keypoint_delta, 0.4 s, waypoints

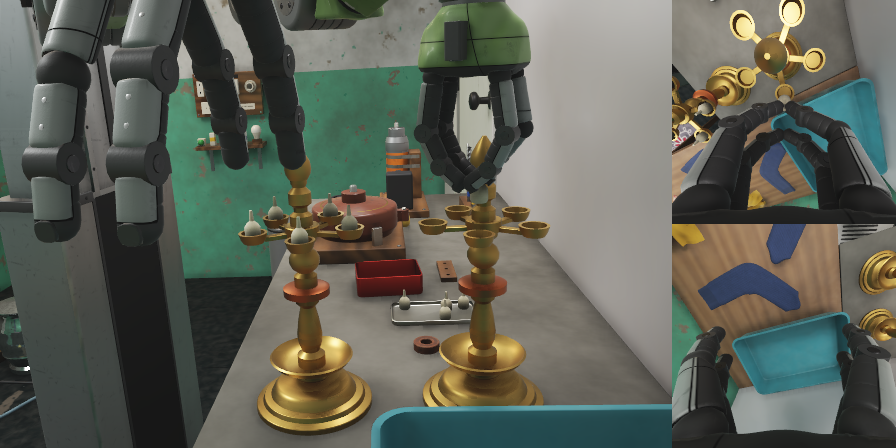R -69 50 288, 0 100 0, 31 0 95, 126, tips 18 -74 147, 18 74 147, -18 74 147, -18 -74 147. L 121 113 555, 0 100 0, 84 0 -54, 0, tips 18 8 147, 18 -8 147, -18 -6 146, -18 6 146. Base. Camera 391, -2 27 96, 100 6 0

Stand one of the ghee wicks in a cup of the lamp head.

R499500500 L501517501499499498499499498t500494498i500509497m500507497r500493497 B500500500
